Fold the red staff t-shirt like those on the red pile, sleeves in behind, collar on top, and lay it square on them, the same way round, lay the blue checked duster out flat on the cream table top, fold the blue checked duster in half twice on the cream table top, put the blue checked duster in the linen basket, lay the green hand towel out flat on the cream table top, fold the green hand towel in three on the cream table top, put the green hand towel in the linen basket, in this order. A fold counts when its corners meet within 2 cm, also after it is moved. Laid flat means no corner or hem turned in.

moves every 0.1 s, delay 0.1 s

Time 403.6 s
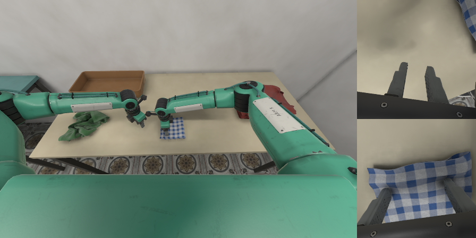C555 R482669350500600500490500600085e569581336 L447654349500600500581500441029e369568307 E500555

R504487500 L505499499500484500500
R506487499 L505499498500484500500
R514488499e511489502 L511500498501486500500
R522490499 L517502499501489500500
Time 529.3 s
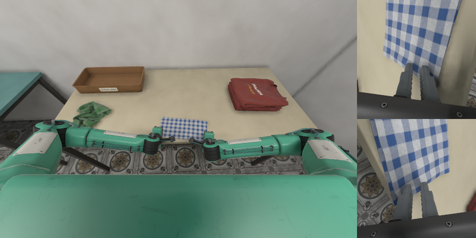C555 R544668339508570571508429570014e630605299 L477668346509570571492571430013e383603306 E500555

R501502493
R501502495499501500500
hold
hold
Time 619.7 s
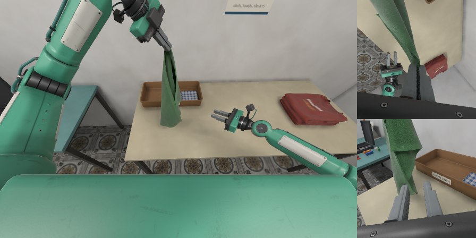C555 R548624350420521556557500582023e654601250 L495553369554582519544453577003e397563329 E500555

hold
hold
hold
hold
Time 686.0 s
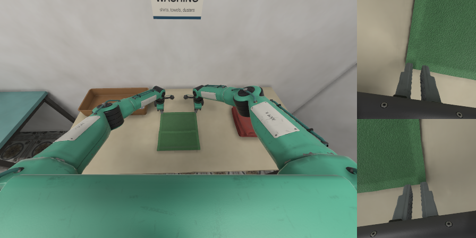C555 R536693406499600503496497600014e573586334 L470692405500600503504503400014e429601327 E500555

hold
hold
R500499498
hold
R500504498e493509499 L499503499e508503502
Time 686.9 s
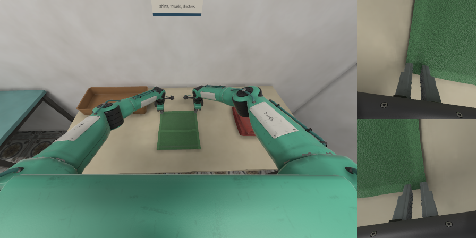C555 R536693406499600503496497600014e572585334 L470693405500600504504504400014e430601327 E500555

hold
R500498497
hold
hold
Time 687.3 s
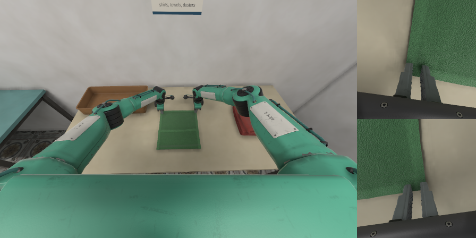C555 R536693406500600503496497600014e572586334 L470693405500600504504504400014e429601327 E500555

R500499499499500500517 L499499499498501500517
R500498500498500500500 L499499499497501500500
R500498500496501499500 L499499501496501500500
R501499500495501499500 L498499501495501500500
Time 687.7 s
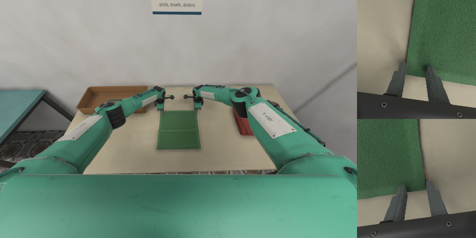C555 R537693407500600501497499600031e571587334 L470693405500600501503501400031e432601327 E500555

R500501498 L499500500
R500502497499500500500 L499502498499500500500
R501503497 L499502497
R500503497 L500502497
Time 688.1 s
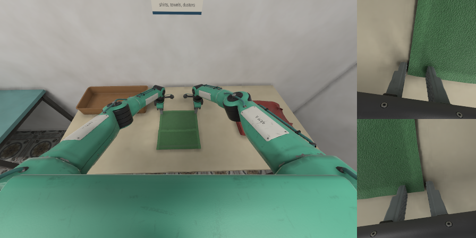C555 R536694407500600497497503600031e564591332 L470694406500600496502496400031e440601328 E500555

R501502497 L499502498500500500500
R500501497 L500501497
hold
L499501497
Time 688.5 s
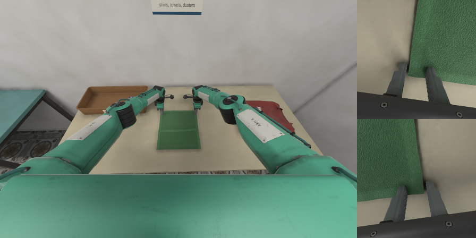C555 R536696408500600497497503600031e560595331 L470695407500600496502496400031e443601328 E500555

hold
hold
R501500495500500500497 L499501495501500500497
R501500493 L499501493
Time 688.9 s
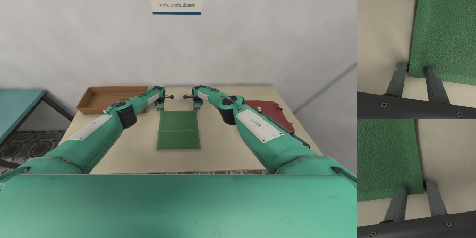C555 R536696408500600497497503600029e559595331 L470695407500600496502496400031e444601328 E500555

R500500493500500500497 L499501494500500500497
R500500495
R501500496500500500497 L499501496500500500497
hold
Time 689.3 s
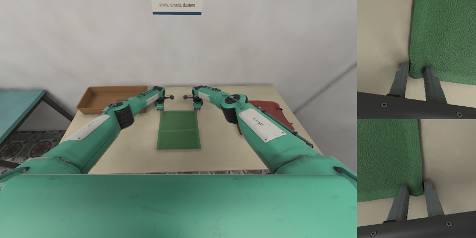C555 R536696407500600496497504600025e562594331 L470695406500600496502496400025e441601328 E500555

L499501497
hold
hold
R500500495500500500497 L499501495501500500497
R500500493 L499501493
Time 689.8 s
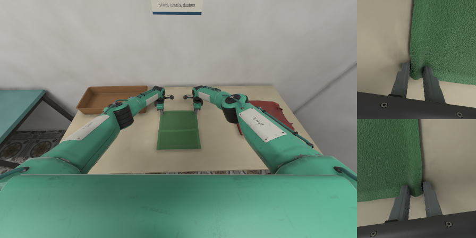C555 R536696407500600496497504600022e562594332 L470695406500600496502496400022e440601328 E500555

R500500494501500500497 L499501494500500500497
hold
R501500497500500500497 L500501497500500500497
hold
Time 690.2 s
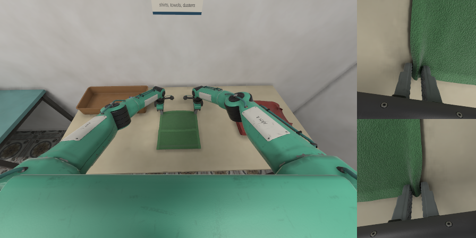C555 R536696406500600497498503600015e566592332 L470695405500600496502496400016e437602327 E500555

hold
R500500496500500500496 L499501496500500500495
R500500494 L499501495
R500500495500500500497 L499501495500500501497
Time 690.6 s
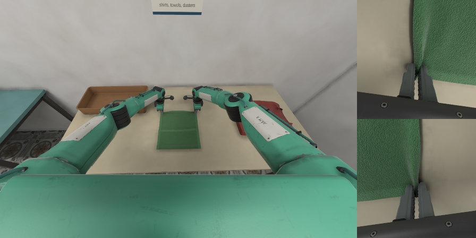C555 R537696405500600496498504600007e566592332 L470695405501600496502496400007e437602327 E500555

hold
hold
hold
hold
R500495496 L500496496500500500504
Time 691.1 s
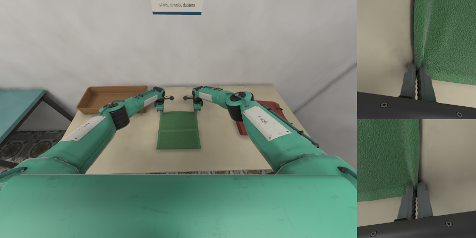C555 R536696405500600496498504600005e567591332 L470695404500600496502496400004e436602327 E500555

R500488495 L500490495
R501481493501500500500 L499483493501500500500
R501477491502500500500 L499478491502500500500
R500476487503500500500e522473506 L499477488503500500500
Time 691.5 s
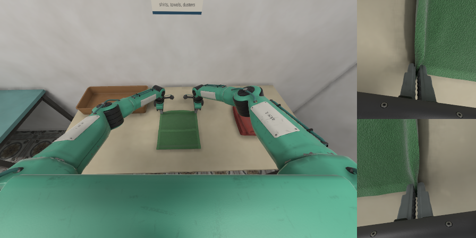C555 R537691403500600497498503600004e573586334 L470690402500600497502497400004e429601326 E500555

R500478485504500500500e524475503 L500478486504500500500
R501479485505500500500e526481500 L500480485505500500500e472491497
R500481484505500501500 L500481485505500500500
R500483482506500501500e522485498 L500483483506500500500
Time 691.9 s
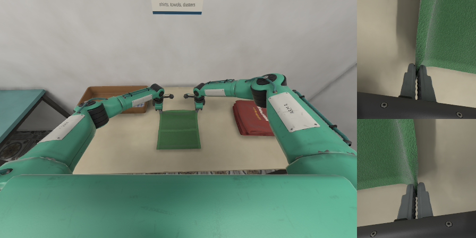C555 R537681397500600504498496600004e585574335 L470681396499600504502504400004e415598325 E500555

R500487480507499500500e522490496 L500486480507500500500
R500488479508499500500e520491496 L500488478508500500500
R500489478508500500500e521493494 L500489478508500500500
R501489478508500500500e521496493 L500489478507500500500
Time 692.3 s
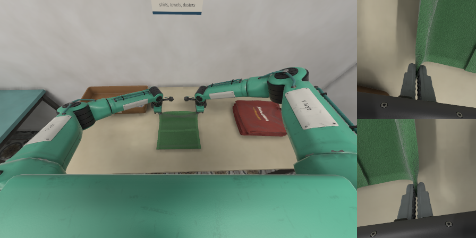C555 R537676389500599515497485599004e596567334 L470676388499599515502515401004e403595322 E500555

R501490478507500500500e519496493 L500489479507500500500
R500490478507500500500e514494495 L500490479508500500500
R500492478508500500500e511495496 L500493478508500500500
R500496478509500500500e510497496 L499497477509500500500
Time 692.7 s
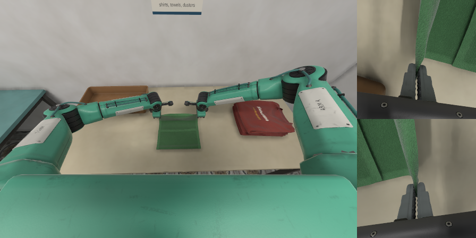C555 R537672380500597526497474597004e604564331 L469671379499597526502526403004e394594318 E500555

R501501477509500500500 L499501477509500500500
R501503476510500500500 L500502478509500500500
R500503477510500501500 L500503478510500501500
R501504477510500500500 L501503477510500501500
